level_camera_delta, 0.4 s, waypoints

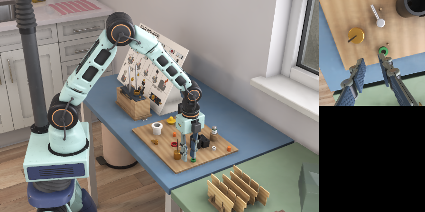R 122 953 1358, 1 100 1, 85 -1 53, 30. Base. Camera 1001, 0 48 88, 100 -1 0

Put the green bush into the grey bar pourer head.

R506486507500513500500 B500500500
